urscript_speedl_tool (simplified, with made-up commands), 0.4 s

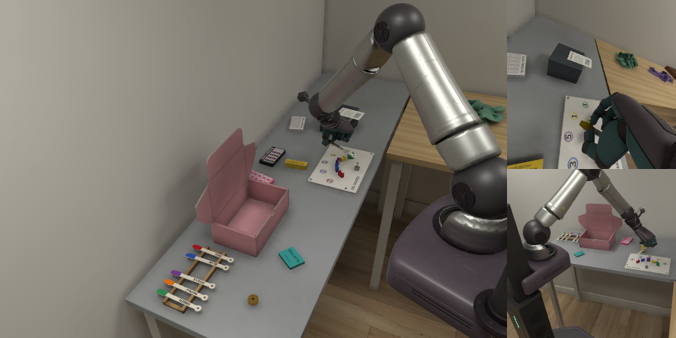R 219 747 1142, -12 98 15, 79 0 62, 3, tips 18 34 107, 19 57 108, 6 45 62, -10 42 56, -22 42 51. Base. Camera 840, -3 59 81, 100 5 0

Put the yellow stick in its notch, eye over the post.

speedl(in_tool([0.006, 0.064, 0.089, -0.02, -0.01, 0.07]), a=5)
rq_move(255)
set_thumb([0.000, 0.000, 0.000])
set_index([0.000, 0.000, 0.000])
set_middle([0.000, 0.000, 0.000])
set_ring([0.000, 0.000, 0.000])
set_little([0.000, 0.000, 0.000])
set_base([0.000, 0.000, 0.000])
